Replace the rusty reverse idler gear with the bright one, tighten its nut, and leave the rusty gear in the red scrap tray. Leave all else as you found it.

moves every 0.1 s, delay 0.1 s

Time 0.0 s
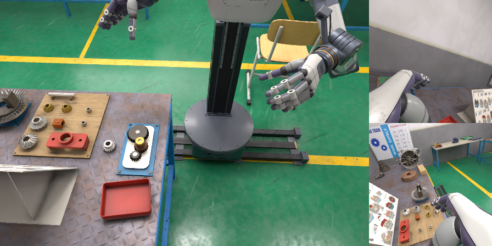C551 R451604419461571441417500555096t515488623i521606624m504606625r487607622l472604602e453518479 L549604358410544495512536592096t515512623i521394624m504394625r487393622l472396602e641643431

hold
R500497500 L500497500
R500490500e500491501 L500490500e500491500
R500482500e500482500 L500481500e500482500
R500476500e500476500 L500475500e500475500
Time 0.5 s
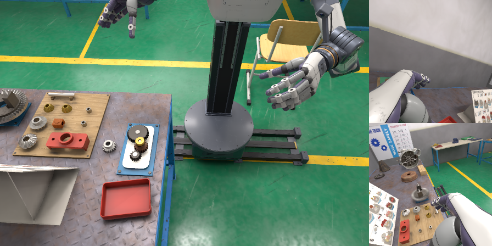C551 R451601419461571441417500555096t515488623i521606624m504606625r487607622l472604602e453517480 L549601358410544495512536592096t515512623i521394624m504394625r487393622l472396602e641642431

R500476501e500477500 L500477501e500476500
R500480500e500478498 L500481500e500479502
R500489500e500486497 L500489500e500487502
hold
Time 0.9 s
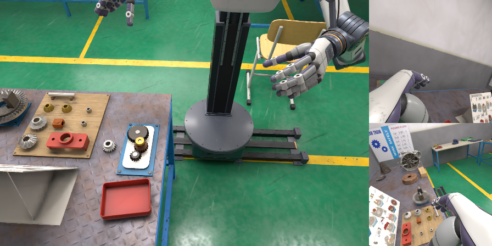C551 R451593419461571441417500555096t515488623i521606624m504606625r487607622l472604602e453508480 L549592359410544495512536592096t515512623i521394624m504394625r487393622l472396602e641633431

hold
hold
hold
hold
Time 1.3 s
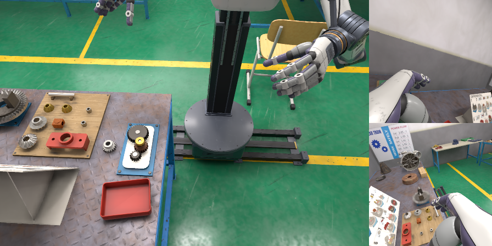C551 R451593419461571441417500555096t515488623i521606624m504606625r487607622l472604602e453507479 L549592358410544495512536592096t515512623i521394624m504394625r487393622l472396602e641632431

L500500500 B500499503
B500493516
B500485534
B500479550
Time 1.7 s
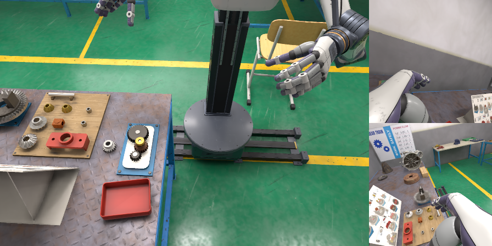C551 R452593416463571440415500553096t515488623i521606624m504606625r487607622l472604602e453507477 L552592358410544492510536593096t515512623i521394624m504394625r487393622l472396602e641632432

B499476556
B498478552
B498484539
B499493519
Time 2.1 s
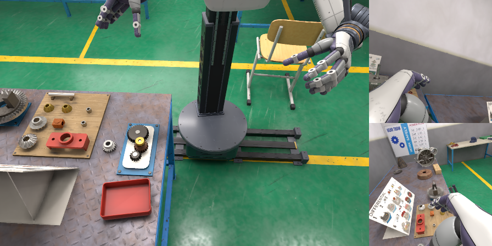C551 R458593402472571435408500540096t515488623i521606624m504606625r487607622l472604602e450507463 L565592360413544479496536593096t515512623i521394624m504394625r487393622l472396602e642632446

hold
hold
hold
hold
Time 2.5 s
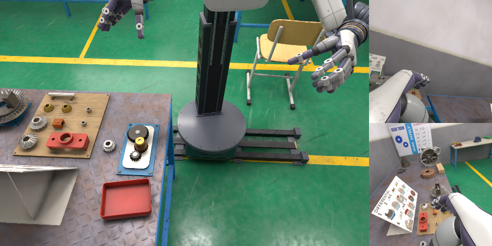C551 R459593401473571435407500538096t515488623i521606624m504606625r487607622l472604602e449507459 L567592360413544477494536593096t515512623i521394624m504394625r487393622l472396602e642632449

R499500500
hold
hold
hold
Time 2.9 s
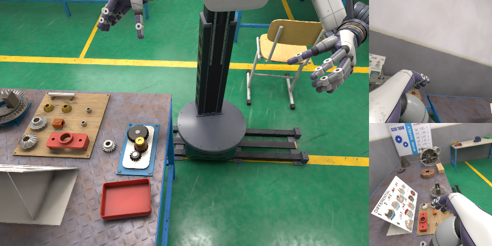C551 R459593401473571435407500538096t515488623i521606624m504606625r487607622l472604602e449507460 L567592360413544477494536593096t515512623i521394624m504394625r487393622l472396602e643632449

R500501500500500499500
R500504500500501497500
R501508500499502494500e496503500
R502513500498504490500e495504500
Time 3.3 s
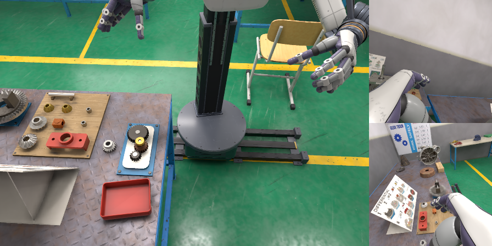C551 R459594401475571435408502539096t515488623i521606624m504606625r487607622l472604602e449507460 L567592360413544477494536593096t515512623i521394624m504394625r487393622l472396602e643632449

R504517500498505486500e492505501
R506522501497507482500e488508502
R508525501497509478500e485510502
R510528501496511475500e482513503
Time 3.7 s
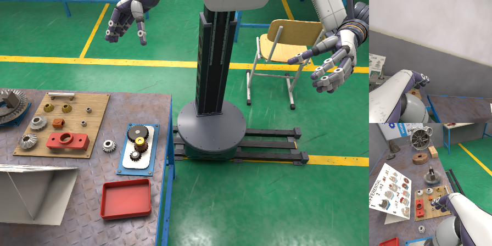C551 R461601401484573434414522545096t515488623i521606624m504606625r487607622l472604602e446509460 L567592360413544477494536593096t515512623i521394624m504394625r487393622l472396602e643632449

R514530500496514471500e480515503
R518532500496516468500e478517503
R522531499495519465500e477519504
R526529498495521462500e476521505
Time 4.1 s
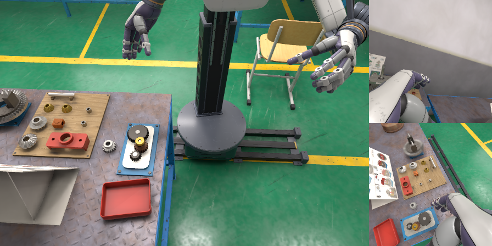C551 R468613400500572431439554558096t515488623i521606624m504606625r487607622l472604602e439515460 L567592360413544477494536593096t515512623i521394624m504394625r487393622l472396602e643632449

R529526497496525460500e475524506
R531522494497527458500e475527505
R532518491498530456500e474530506
R533513487498532454500e474533506
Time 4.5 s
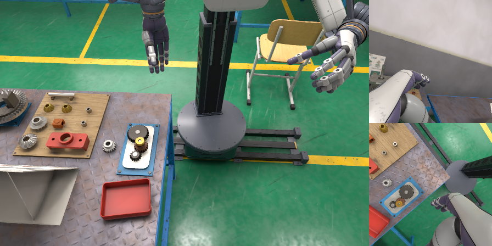C551 R480622398512565425498576565096t515488623i521606624m504606625r487607622l472604602e430523462 L567592360413544477494536593096t515512623i521394624m504394625r487393622l472396602e643632449

R531508484500534453500e475535506
R527503480501536451500e476537506
R522498476502537450500e478539506
R516495474503537450500
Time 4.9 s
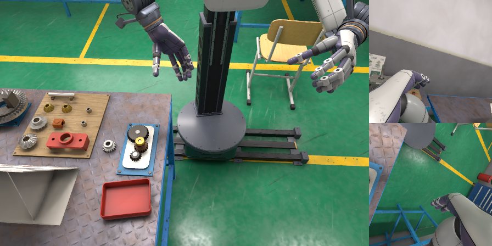C551 R491625392513556418569554548096t515488623i521606624m504606625r487607622l472604602e421536463 L567592360413544477494536593096t515512623i521394624m504394625r487393622l472396602e643632449

R508494472505538450500
R500494471505538449500e483545505
R491496472505538450500e486546505
R484499474505537451500e488547506
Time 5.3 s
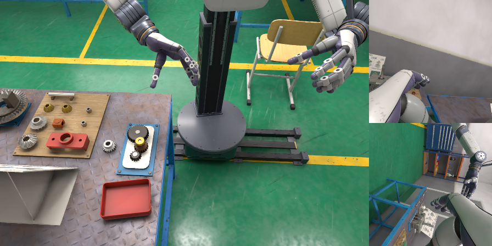C551 R493622380508554416600491504096t515488623i521606624m504606625r487607622l472604602e414551465 L567592360413544477494536593096t515512623i521394624m504394625r487393622l472396602e643632449

R476503476505536452500e492545504
R470508479504535454500
R466514485504535456500
R464519490503533459500
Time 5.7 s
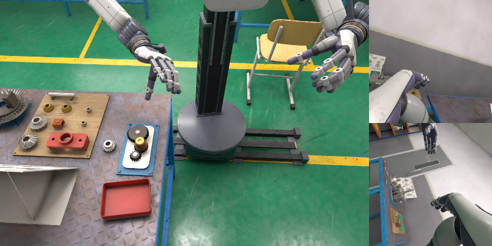C551 R483624372503557418565437459096t515488623i521606624m504606625r487607622l472604602e410569467 L567592360413544477494536593096t515512623i521394624m504394625r487393622l472396602e643632449

R464522496502532462500
R464526501501531466500
R466529507501530469500e505537501
R469531511500529472500e505535501
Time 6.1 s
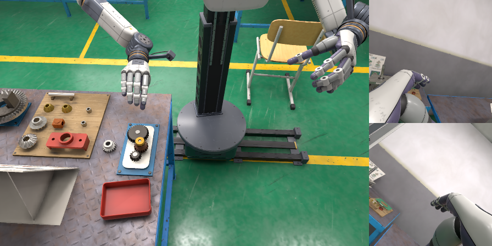C551 R469633370498559419506419441096t515488623i521606624m504606625r487607622l472604602e410584468 L567592360413544477494536593096t515512623i521394624m504394625r487393622l472396602e643632449

R472530514499527475500e506532500
R476530517499525479500e506530501
R480527518499522482500e507527502
R484525519499520485500e507524501
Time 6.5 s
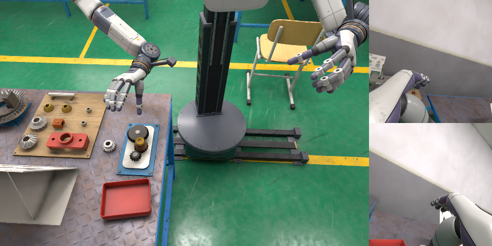C551 R458644376490560421460425448096t515488623i521606624m504606625r487607622l472604602e412596468 L567592360413544477494536593096t515512623i521394624m504394625r487393622l472396602e643632449

R487522518499518488500e507522501
R490519516499515490500e506518500
R492515514499512492500e505514501
R494512512500510495500e504510499
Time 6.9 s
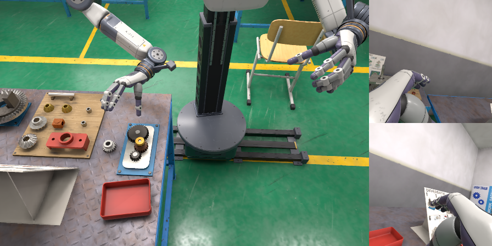C551 R453653383482561423437432461096t515488623i521606624m504606625r487607622l472604602e414604469 L567592360413544477494536593096t515512623i521394624m504394625r487393622l472396602e643632449

R496508509500507497500
R498505505500504498500
hold
hold
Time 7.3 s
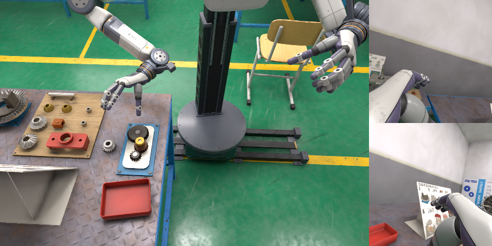C551 R451656386478561424431435467096t515488623i521606624m504606625r487607622l472604602e416607469 L567592360413544477494536593096t515512623i521394624m504394625r487393622l472396602e643632449

hold
R504504495505507491500t500510501i500490501m500489500r500489500l500492504
R508508489510514482500t500512501i500488501m500488500r500488500l500491505
R511510486514520476500t500514501i500487500m500488500r500489500
R510509486515522475500t500512500i500489500m500488500r500488500l501493503
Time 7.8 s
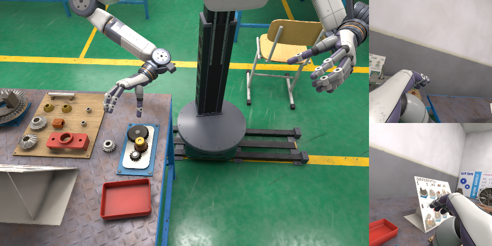C551 R453658385479568430422445470085t515497624i521596626m504597625r488597622l472598606e417611468 L567592360413544477494536593096t515512623i521394624m504394625r487393622l472396602e642632449

R508508487516524476500t500512500i500488500m500488500r500488500l501491503
R507507489516524479500t500512500i500488500m500488500r500488500l500490502e525527476
R506506492514519484500t500504500i500498500m500499500r500494500l500492501
R504504494510514489500t501521497i500490499m500495499r500494500l500493500
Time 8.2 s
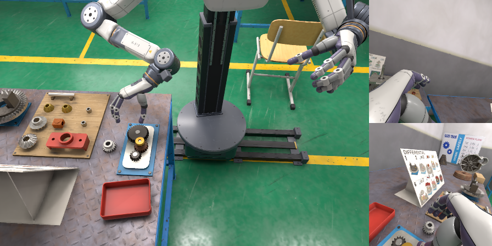C551 R456662381486586451403478490056t515511624i521581625m504583625r488583622l473587609e426622461 L567592360413544477494536593096t515512623i521394624m504394625r487393622l472396602e642632449

R503503495508511493500t500502500i500496500m500495500l500496500
R504503495507510494500t499500500i500497500m500495500l500497500e512506483
R506503494507510493500t499494501m500497500e498478470
R504505493509514492500t500498500m500499500e492456457
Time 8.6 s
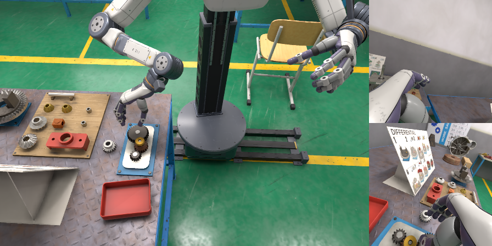C551 R458664379490593465401492506044t515518624i521576625m504577625r488577622l473580610e432625451 L567592360413544477494536593096t515512623i521394624m504394625r487393622l472396602e642632449

R501505492513520491500e496450452
R503508491516524490500e508460453
R506509488518526490500e518469454
R507512487517525492500e524480460
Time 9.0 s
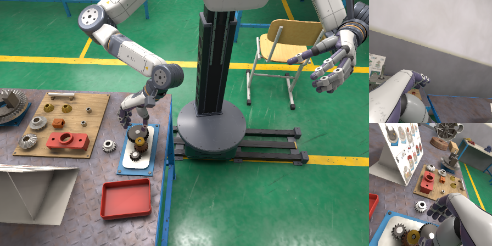C551 R460666377494598481404500528044t515517624i521576625m504576625r488577622l473580610e431611437 L567592360413544477494536593096t515512623i521394624m504394625r487393622l472396602e642632449

R506516489513518494500e523494472
R505520494508510497500e517505486
R502522498e511509495
R501521500
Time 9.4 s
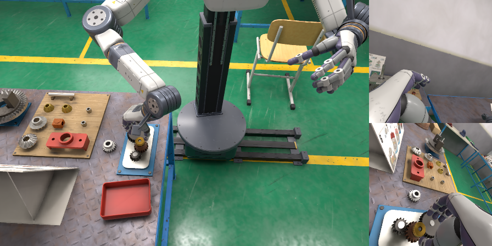C551 R463672373500600499414500551044t515517624i521576625m504576625r488577622l473580610e440607426 L567593360413544477494536593096t515512623i521394624m504394625r487393622l472396602e642632449

R500518500
R500514500
hold
hold
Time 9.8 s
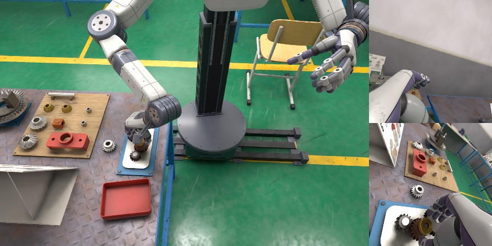C551 R463679373500600500415500552044t515517624i521576625m504576625r488577622l473580610e442610425 L567592360413544477494536593096t515512623i521394624m504394625r487393622l472396602e642632449

hold
Rt500503500i500497500m500497500r500496500l500498500
R500500499t500505500i500495500m500495500r500495500l500497500
Rm500495500r500495500l500497500
Rt500504500i500495500m500495500r500495500l500497500
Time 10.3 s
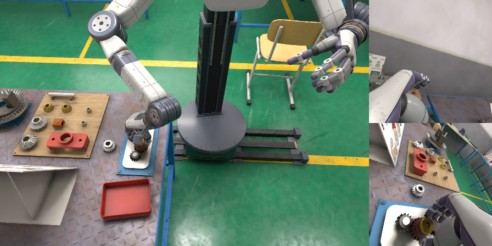C551 R463680373500600500415500552039t515519624i521573625m504574625r488574622l473578610e442610426 L567592360413544477494536593096t515512623i521394624m504394625r487393622l472396602e642632449

Rt500504500i500495500m500495500r500495500l500496500
Ri500495500m500495500r500495500
Rt500504500i500501500m500495500r500495500l500496500
R500500500t500504500i500501500m500495500r500495500l500496500
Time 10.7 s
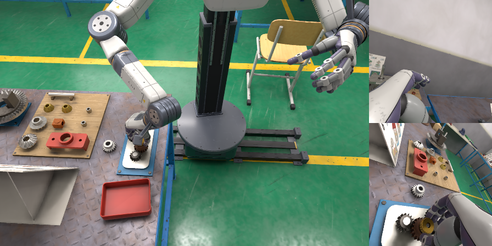C551 R463680373500600500415500552029t515524624i521568626m504567625r488568622l473573610e442610425 L567592360413544477494536593096t515512623i521394624m504394625r487393622l472396602e642632449

Rt500499500m500498500r500495500l500496500
Rt501518495i500488497m500495498l500492500
Rt504536485i499478493m500490495
Rt507548474i499472489m501486493
